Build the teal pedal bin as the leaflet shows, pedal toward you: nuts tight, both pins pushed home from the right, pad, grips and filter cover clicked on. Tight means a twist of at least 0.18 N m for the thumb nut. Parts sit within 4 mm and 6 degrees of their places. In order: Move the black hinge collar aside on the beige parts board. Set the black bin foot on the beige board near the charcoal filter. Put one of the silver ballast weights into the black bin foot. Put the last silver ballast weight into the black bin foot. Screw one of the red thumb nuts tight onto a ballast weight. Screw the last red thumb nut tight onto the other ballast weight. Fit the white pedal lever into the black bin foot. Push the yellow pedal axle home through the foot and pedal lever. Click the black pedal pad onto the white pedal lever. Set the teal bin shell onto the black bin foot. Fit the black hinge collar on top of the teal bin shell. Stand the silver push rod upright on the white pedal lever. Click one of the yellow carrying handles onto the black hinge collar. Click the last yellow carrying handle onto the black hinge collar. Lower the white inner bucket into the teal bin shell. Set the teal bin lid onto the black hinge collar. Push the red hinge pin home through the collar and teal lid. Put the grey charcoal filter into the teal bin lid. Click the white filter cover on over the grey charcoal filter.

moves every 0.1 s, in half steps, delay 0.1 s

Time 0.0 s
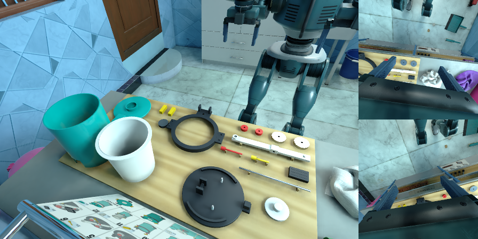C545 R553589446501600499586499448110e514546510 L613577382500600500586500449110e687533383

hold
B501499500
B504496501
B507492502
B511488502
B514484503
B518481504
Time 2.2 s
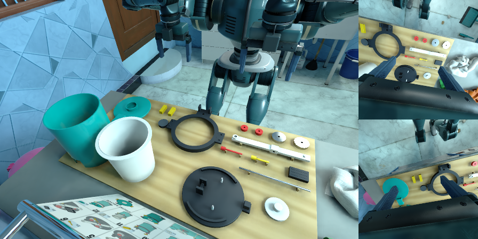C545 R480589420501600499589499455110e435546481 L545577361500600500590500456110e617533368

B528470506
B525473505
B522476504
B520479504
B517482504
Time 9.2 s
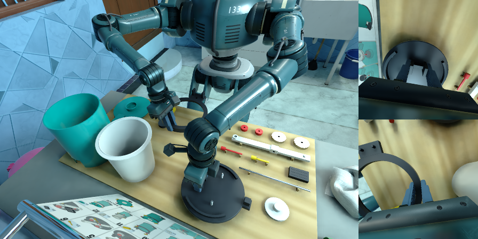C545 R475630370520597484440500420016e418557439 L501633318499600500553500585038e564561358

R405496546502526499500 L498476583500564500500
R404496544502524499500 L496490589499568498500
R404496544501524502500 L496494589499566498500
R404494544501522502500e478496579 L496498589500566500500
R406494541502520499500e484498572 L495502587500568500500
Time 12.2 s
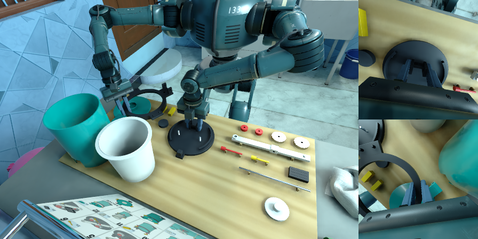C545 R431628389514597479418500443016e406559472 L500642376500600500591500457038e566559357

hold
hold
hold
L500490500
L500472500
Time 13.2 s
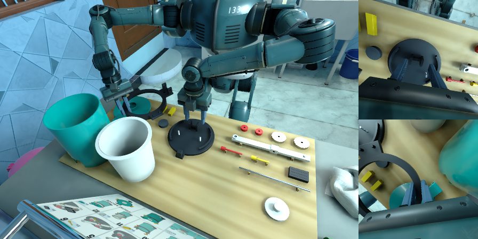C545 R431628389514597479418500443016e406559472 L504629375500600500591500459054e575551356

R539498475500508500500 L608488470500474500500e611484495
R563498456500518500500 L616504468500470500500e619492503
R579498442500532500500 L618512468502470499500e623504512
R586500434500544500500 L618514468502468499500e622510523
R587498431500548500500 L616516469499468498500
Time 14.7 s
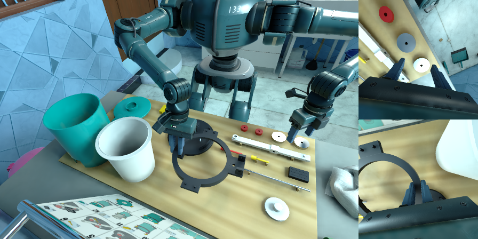C545 R486634334490597478409500541016e456563408 L593639352500600500594500534068e654566393

R512526447 L504500500500500500500
R502512477
hold
hold
hold
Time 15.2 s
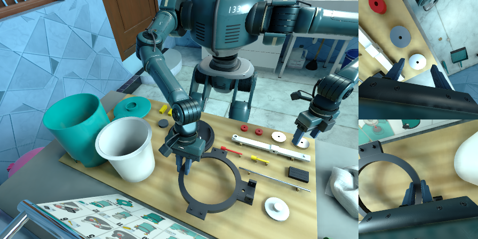C545 R489638326490597478410501543016e464568405 L594639352500600500594500534068e654566393

R500510500 L497512499
R499520503 L496522497
R499526503 L497524499
R500522500 L500520500
R502514499 L500514500
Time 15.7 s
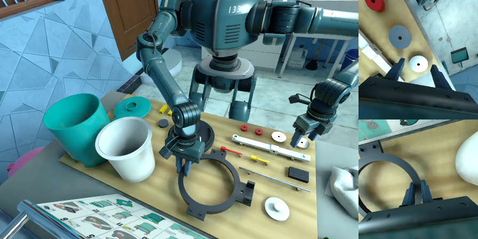C545 R488643326490597478410501543016e465571405 L594644352500600500594500534068e653566391

R500510500 L500510500498500501460
R500506500 L500506500498500501460
R500504500 L500502500500500500460
L500500500500500500460
L500498500500500500460
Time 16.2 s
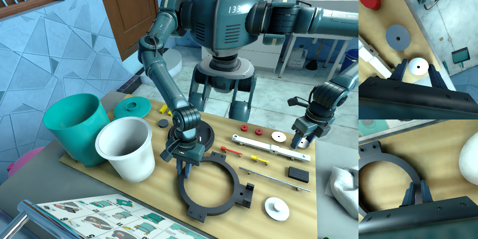C545 R489645326491597478410501543016e465572405 L594645352499600500594501534046e653566391

L500498500500500500490
R500500500498500501500 L500498500500500500490
L500500500500500500490
hold
hold
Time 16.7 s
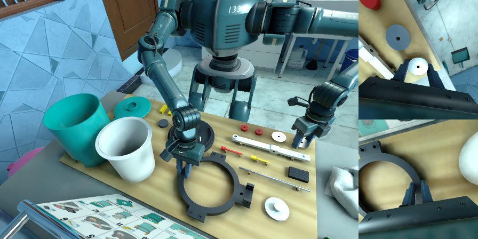C545 R488645326490597477410501543016e465572405 L594646352500600500594501534046e653566391

R500502500500500500509
hold
R500500500500500500516
hold
R499500498
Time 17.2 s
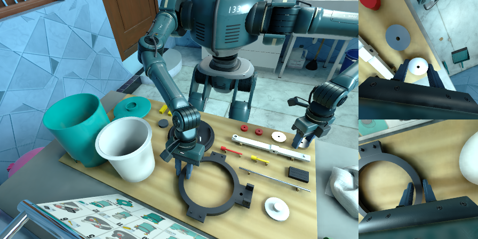C545 R489645326491597478410501543032e465572405 L594646352500600500594501534046e653566391

hold
R500498500 L500496500
R500480500 L497478499
R499460503 L489458501500498500500
R493448517 L460448508500492500500
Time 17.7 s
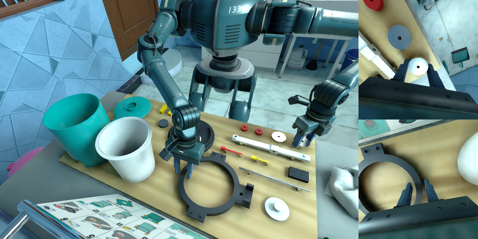C545 R488641326491597478410501543032e464569405 L593641352499600500594501535046e653566392

R486444536502500499500 L428448512500484500500
R473454569505502497500 L401458515500472500500
R466466599509502496482 L386474517500460500500e421464414
R462478614511502495500e403456558 L378484519500456500500
R462488618513504494469e414464561 L378488519501454502500
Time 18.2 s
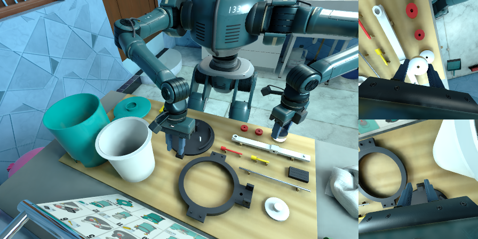C545 R481629346493598482410501544022e442556415 L566631355501600499580500560046e636558372

R461496621514504493500 L378494519501452502500
R459496622514502493500 L377494517501452502500
R458496620513502494500 L378494519501452502500
R460496619513504494500 L378494519499452503500e379490465
R461496621514504493500 L377494517499452503500e380490476
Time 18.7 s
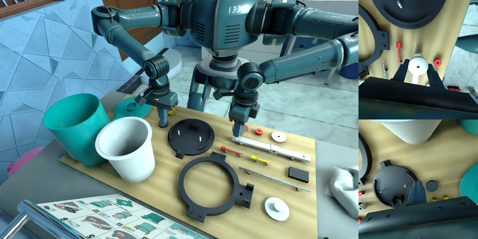C545 R469627379498600493411501547000e421552436 L532630360500600500546500589046e604554357

R463496616513502494500 L377492517501452502500e379492488
R469498593509502496500 L380494518500454500500e381498497
R476498569 L380496518498454501500
R487500537 L380506523499456503500
L386514526499462503500
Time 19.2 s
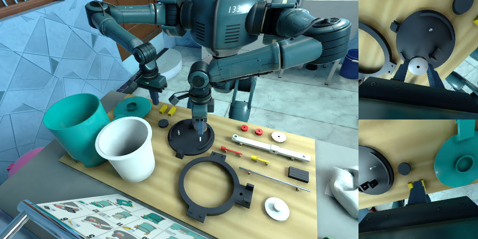C545 R461626401501600499412501548000e411552454 L498629365500600500503500600046e570555357

L410522526500476500500
R500500500 L440526522500490500500
L471518514
L492506502
hold
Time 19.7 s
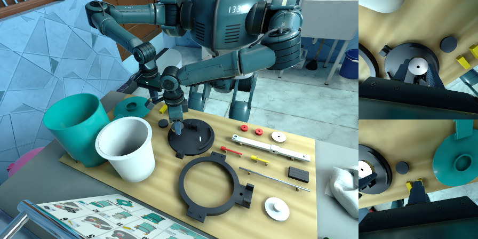C545 R461626401501600499412501548000e411552454 L484634370500600500492501600046e555559361

L502498499
L502500499
L504504498
L504510498
L502514499
L502516499
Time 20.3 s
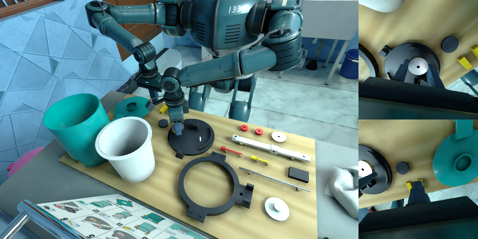C545 R461626401501600499412501548000e411552454 L484636370500600500492500600046e555560361

L500526500
L500536500
L500528500
L500512500
hold
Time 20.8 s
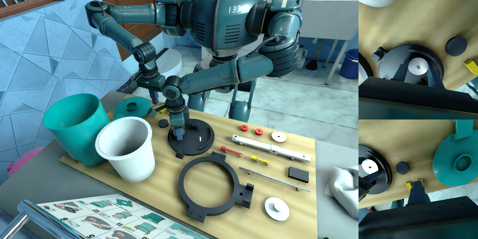C545 R461626401501600499412501548000e411552454 L484643370500600500492500600046e555564361

hold
L500502500500500500512
hold
hold
hold
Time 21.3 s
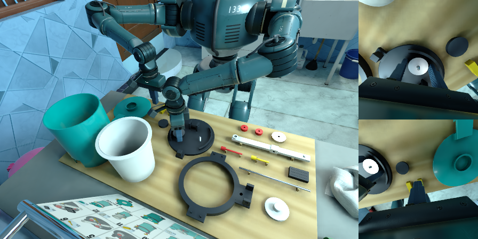C545 R461626401501600499412501548000e411552454 L484643370500600499492501600058e554564361

L501488502
L501470502
L508452498500498500500
L522444496500496500500
L554448492500488500500e554456483
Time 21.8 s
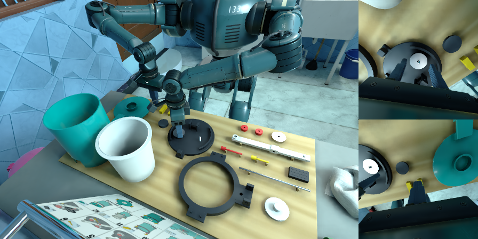C545 R461626401501600499412501548000e411552454 L487634370500600499491501600058e558559360

L590464490500474500500
L614482487500462500510
L622496486502456499500
L624504485502456499500
L627512483502454499500
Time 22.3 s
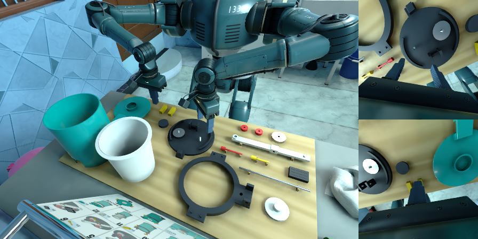C545 R461626401501600499412501548000e411552454 L516629366500600499458500591068e587552355

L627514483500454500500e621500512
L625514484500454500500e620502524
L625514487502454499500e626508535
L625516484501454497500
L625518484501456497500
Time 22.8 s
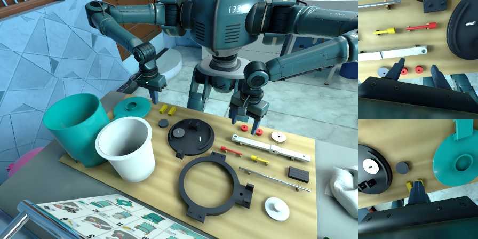C545 R461626401501600499412501548000e411552454 L551633363499600500423500564068e622554364

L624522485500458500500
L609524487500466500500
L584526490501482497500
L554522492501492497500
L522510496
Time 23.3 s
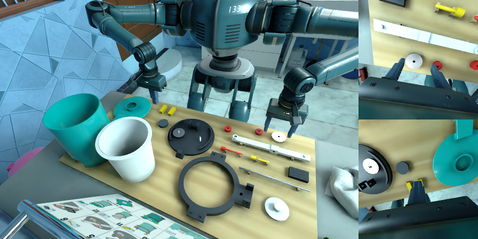C545 R461626401501600499412501548000e411552454 L577639360499600500409499542068e645562381

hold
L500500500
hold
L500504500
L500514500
